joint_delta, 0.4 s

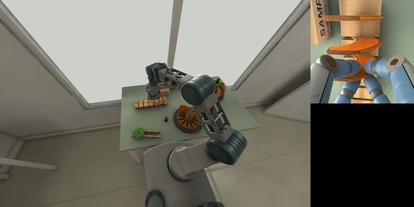R joints 83 -112 44 67 6 64 -111, 537 67 107, 10 0 -99, -69 72 -7, 15, tips 0 -17 158, 17 0 157, 0 17 158, -17 0 158. Torso joints 580. Base. Camera 13 150 724, 59 -11 -80, -18 -98 0

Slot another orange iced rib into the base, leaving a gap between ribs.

R502495500504505493498485t500507497i491500496m500491496r509500496 B500500500
